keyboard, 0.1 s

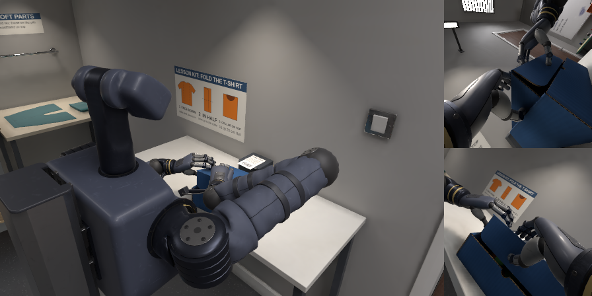R -5 591 915, 7 76 65, 9 -65 75, 49, tips 15 16 124, 21 80 126, 4 80 125, -13 80 122, -27 82 109. L -46 611 1011, 91 42 4, -41 84 35, 61, tips 9 -13 122, 21 -89 125, 4 -89 125, -13 -89 122, -27 -89 109. Base. Camera 1549, 1 44 90, 100 -1 0

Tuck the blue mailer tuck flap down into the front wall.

R> f2 x3 L> z19
